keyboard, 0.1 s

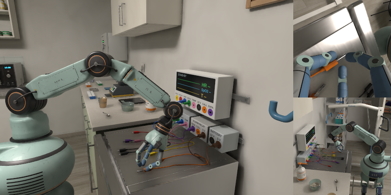R -13 445 655, -47 85 -23, -76 -26 60, 23, tips 0 -20 146, 13 8 144, -20 12 146. Base. Camera 483, 0 24 97, 100 0 0

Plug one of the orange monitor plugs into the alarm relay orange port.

> d5 r2 s1 k2 j4 z2
